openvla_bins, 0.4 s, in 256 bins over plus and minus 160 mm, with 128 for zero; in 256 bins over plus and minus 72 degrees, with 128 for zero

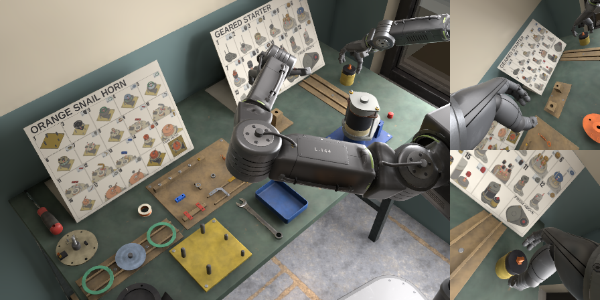R 435 -295 1729, 1 67 74, -59 -59 55, 61, tips 13 3 104, 20 76 105, 5 76 105, -8 34 55, -18 33 50. L 111 -154 1337, 1 67 74, 24 72 -65, 30, tips 13 -18 105, 20 -60 105, 6 -61 106, -8 -34 56, -18 -33 50. Base. Camera 1164, -1 -67 -74

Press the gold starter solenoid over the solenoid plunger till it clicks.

128 133 132 128 128 128 192 128 128 128 128 128 128 128 128 128 128 128 128 128 128 128 128 128 128 128 128 128 94 128 128 128 128 128 128 128 128 128 128 128 128 128 128 128 128 128 128
